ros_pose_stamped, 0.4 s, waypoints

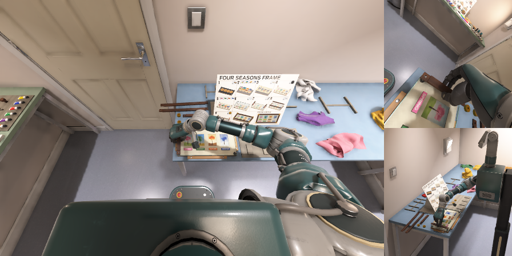R 390 73 838, 4 1 -100, -3 100 1, 15, tips 15 31 125, 24 61 125, 6 60 126, -10 42 56, -22 42 51. Base. Head 0 62. Camera 118 -3 1495, 47 0 -88, 0 -100 0
pose: {position: {x: 0.3897, y: 0.0725, z: 0.8385}, orientation: {x: -0.013, y: 1.000, z: 0.004, w: 0.021}}
gripper: {position: 0.0150}
thumb: {thumb_x: 0.0146, thumb_y: 0.0306, thumb_z: 0.1247}
index: {index_x: 0.0241, index_y: 0.0609, index_z: 0.1254}
middle: {middle_x: 0.0057, middle_y: 0.0604, middle_z: 0.1258}
ring: {ring_x: -0.0104, ring_y: 0.0422, ring_z: 0.0558}
little: {little_x: -0.0220, little_y: 0.0417, little_z: 0.0510}
base: {forward: 0.0000, left: 0.0000, turn_left: 0.000}
head: {pan: 0.001, tilt: 1.081}

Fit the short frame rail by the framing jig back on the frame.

pose: {position: {x: 0.3898, y: 0.0735, z: 0.8353}, orientation: {x: -0.013, y: 1.000, z: 0.004, w: 0.021}}
gripper: {position: 0.0000}
thumb: {thumb_x: 0.0158, thumb_y: 0.0466, thumb_z: 0.1200}
index: {index_x: 0.0229, index_y: 0.0535, index_z: 0.1229}
middle: {middle_x: 0.0054, middle_y: 0.0517, middle_z: 0.1221}
ring: {ring_x: -0.0097, ring_y: 0.0417, ring_z: 0.0560}
little: {little_x: -0.0212, little_y: 0.0408, little_z: 0.0518}
base: {forward: 0.0003, left: -0.0010, turn_left: 0.000}
